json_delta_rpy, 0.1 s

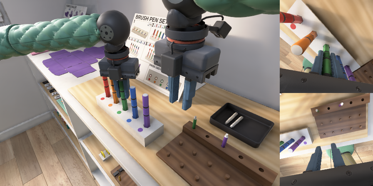R 552 27 210, 0 0 -100, -18 -98 0, 24. L 594 249 117, 1 0 -100, 40 -92 0, 17. Camera 277 -103 435, 62 55 -56, 63 -78 -6

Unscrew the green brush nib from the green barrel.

{"left": {"position": {"x": 0.0, "y": -0.2, "z": 0.7}, "rotation": {"roll": 0.0, "pitch": -0.1, "yaw": 12.0}, "grip": 0.10}}
